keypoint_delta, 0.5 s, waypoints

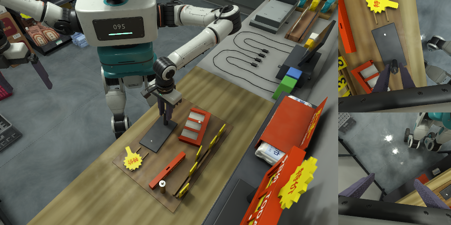R -507 536 523, 0 100 0, 99 0 14, 128. L -14 708 524, 0 100 0, -74 0 67, 30. Base. Camera 796, 0 80 60, 100 0 0

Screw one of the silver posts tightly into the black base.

R499501501500499499500499499 L501499500487501452509501549 B500500500
